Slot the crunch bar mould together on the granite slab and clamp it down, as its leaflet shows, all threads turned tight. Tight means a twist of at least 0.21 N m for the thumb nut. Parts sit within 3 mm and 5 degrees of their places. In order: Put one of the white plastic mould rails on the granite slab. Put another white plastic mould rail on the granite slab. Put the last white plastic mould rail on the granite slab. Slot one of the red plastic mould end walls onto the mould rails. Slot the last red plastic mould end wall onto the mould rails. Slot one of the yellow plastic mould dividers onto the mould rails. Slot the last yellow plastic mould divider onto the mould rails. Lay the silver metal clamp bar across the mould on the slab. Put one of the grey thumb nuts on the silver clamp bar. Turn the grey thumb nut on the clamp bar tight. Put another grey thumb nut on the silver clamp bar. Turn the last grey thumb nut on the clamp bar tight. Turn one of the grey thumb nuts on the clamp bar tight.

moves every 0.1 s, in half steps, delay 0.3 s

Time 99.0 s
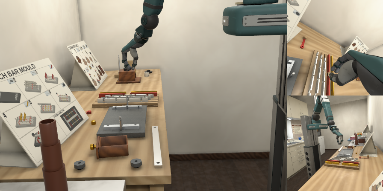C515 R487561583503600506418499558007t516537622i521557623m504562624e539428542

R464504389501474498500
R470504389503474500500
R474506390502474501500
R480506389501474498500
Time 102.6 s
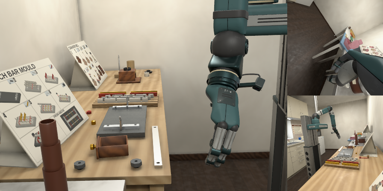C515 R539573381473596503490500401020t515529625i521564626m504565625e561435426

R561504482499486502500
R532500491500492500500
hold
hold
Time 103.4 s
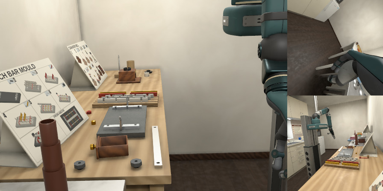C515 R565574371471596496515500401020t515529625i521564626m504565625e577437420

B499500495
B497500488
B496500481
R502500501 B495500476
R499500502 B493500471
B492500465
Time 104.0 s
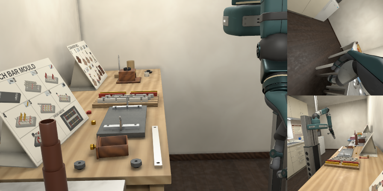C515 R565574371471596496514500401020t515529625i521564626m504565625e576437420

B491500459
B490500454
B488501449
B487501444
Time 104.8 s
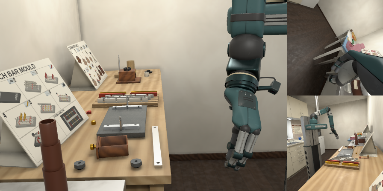C515 R544574383471596503489500401020t515529625i521564626m504565625e567437428

B483501426
B482501423
B482501421
B482501419
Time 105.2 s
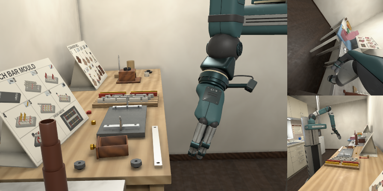C515 R529574397472596509469500405020t515529625i521564626m504565625e561437435

B481502418
B481502417
B481502417
B481502417
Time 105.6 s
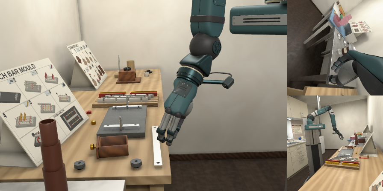C515 R516574416475596516447500415020t515529625i521564626m504565625e557437446

B481502417
B481502418
B481502419
B482502420
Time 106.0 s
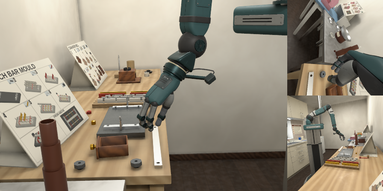C515 R508574440480596522427500432020t515529625i521564626m504565625e555437458

B483502423
B483502426
B483502429
B484501432
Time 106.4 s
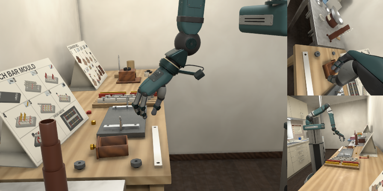C515 R506574464486596526412500453020t515529625i521564626m504565625e556437470

B486501435
B487501438
B487501442
B488501447
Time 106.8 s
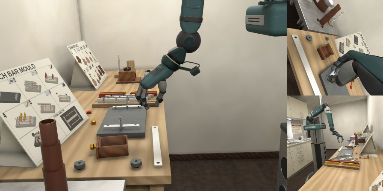C515 R509574485492596528404500473020t515529625i521564626m504565625e559437479

B489501451
R500500500 B490501456
B492501462
B493501468
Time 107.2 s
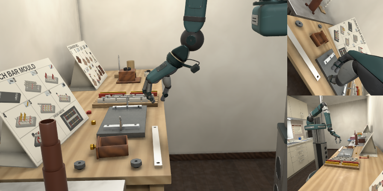C515 R515574501498596529400500491020t515529625i521564626m504565625e563437487

B494501473
B495501479
B497501485
R500500497 B498501491
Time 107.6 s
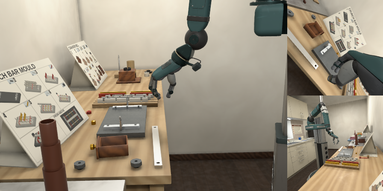C515 R520575511501596529400500502020t515529625i521564626m504565625e567437491

hold
R500500500 B503501501
B507501504
B511501506
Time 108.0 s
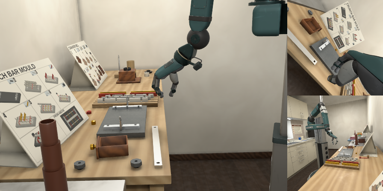C515 R523575515502596529400500508020t515529625i521564626m504565625e568437493

B515501509
B519501511
B523501513
B527501516
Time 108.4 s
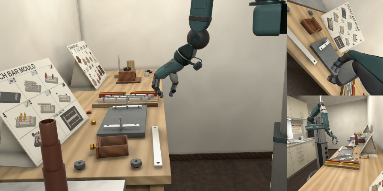C515 R523575516502596529400500506020t515529625i521564626m504565625e568437494

B531501518
B535501521
B539501523
B542501526
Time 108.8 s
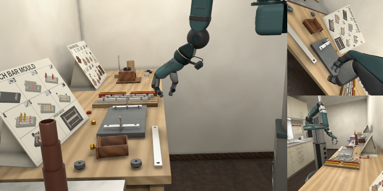C515 R523575518500596529400500500020t515529625i521564626m504565625e570437499

R500500500 B546501530
B549501533
B552501536
B555501539
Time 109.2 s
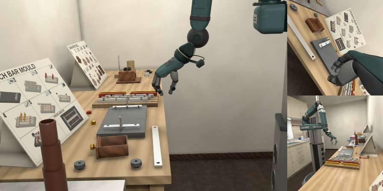C515 R523575523498596529400500492020t515529625i521564626m504565625e572437509

B558501542
B560502546
R501500498 B562502549
R500500497 B565502550
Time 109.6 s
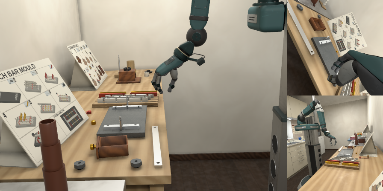C515 R523575532494596529402500479020t515529625i521564626m504565625e573437523

B567502552
B568503554
B570503556
B571503556
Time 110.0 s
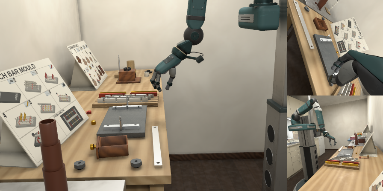C515 R522575540490596527406500465020t515529625i521564626m504565625e572437540

B572504557
B573504558
B574504557
B574504558
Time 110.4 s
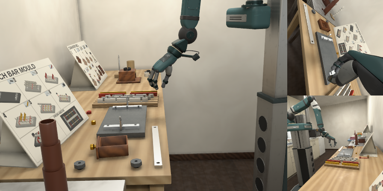C515 R518575550485596525414500450020t515529625i521564626m504565625e568437557

B574504558
B574504557
B573504557
B572504556
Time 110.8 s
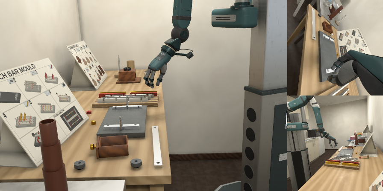C515 R513575558481596522424500435020t515529625i521564626m504565625e561437575

B572504555
B571504554
B569504554
B567504552
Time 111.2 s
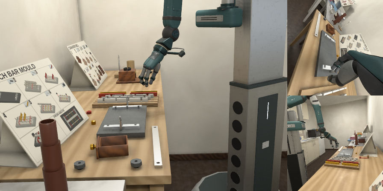C515 R507575566477596518437500422020t515529625i521564626m504565625e551437591

B566504550
B564503548
B561503545
B559503545
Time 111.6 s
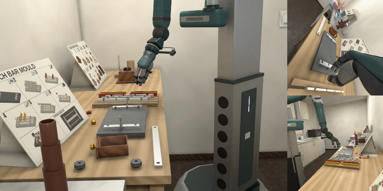C515 R499575572475596514451500413020t515529625i521564626m504565625e539437604

B556503542
B553503539
B550502536
B546502533
